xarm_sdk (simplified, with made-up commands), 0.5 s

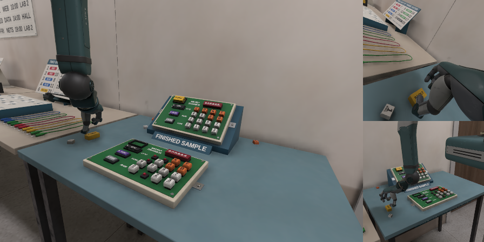R 422 359 35, 4 28 -96, 87 46 17, 25, tips 16 19 107, 16 74 108, 7 44 74. Base. Camera 63 -249 272, 82 50 -29, 53 -85 5
arm.set_servo_cartesian([422.3, 359.0, 34.5, 170.1, -12.9, 120.1])
arm.set_gripper_position(223)
arm.move_thumb(15.9, 18.9, 106.7)
arm.move_index(16.3, 74.3, 107.6)
arm.move_middle(6.5, 43.8, 73.9)
base.move(0.0, 0.0, 0.0)

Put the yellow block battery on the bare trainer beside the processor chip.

arm.set_servo_cartesian([425.6, 357.1, 33.6, 178.8, 18.7, 156.3])
arm.set_gripper_position(204)
arm.move_thumb(15.9, 20.4, 106.6)
arm.move_index(16.3, 72.4, 107.6)
arm.move_middle(6.0, 42.8, 73.2)
